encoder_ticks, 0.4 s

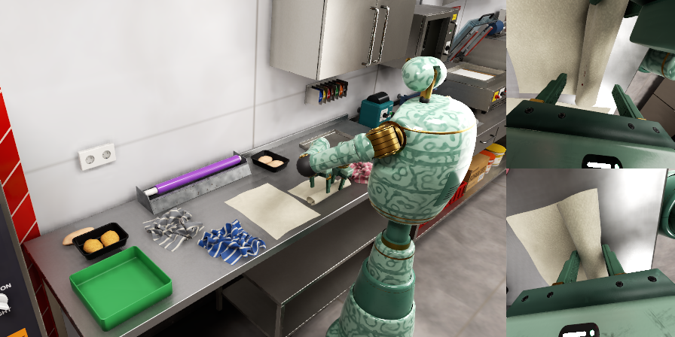R joints 32 13 -62 94 66 -115 9, 377 -37 32, 12 0 -99, -99 0 -12, 43. L joints 56 22 -82 88 98 -105 9, 385 83 60, -14 0 -99, -99 -1 14, 85. Torso joints 550. Base. Camera -657 1504 1105, 64 -60 -48, -67 -74 3
2417,2191,1344,3112,2797,734,2154,43,2685,2300,1118,3054,3169,851,2147,85,550,0,0,2048

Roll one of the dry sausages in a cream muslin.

2467,2145,1387,2981,2985,650,2135,40,2654,2345,1087,3204,2949,895,2244,85,550,0,0,2048
